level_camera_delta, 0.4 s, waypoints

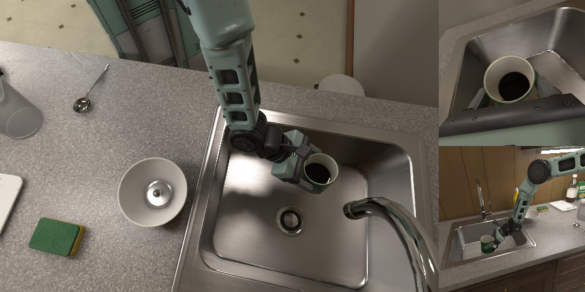R 228 593 155, 81 51 -30, -35 0 -94, 78. Camera 753, -3 93 36, 100 3 0

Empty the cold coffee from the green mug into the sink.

R508506498497498492490
